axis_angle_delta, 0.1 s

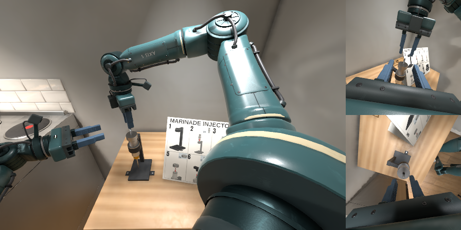R 475 -260 1075, 0 -1 -100, -96 28 0, 33. L 507 -161 1070, -22 -97 -9, -98 22 1, 50. Base. Head -49 32. Camera 88 -68 1353, 56 -64 -52, -75 -66 0

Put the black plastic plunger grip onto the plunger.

right position: 0.1 -0.2 0.0; rotation: -0.33 0.94 -0.05 0.1
left position: 0.0 0.0 0.0
base: 0.0 0.0 0.0
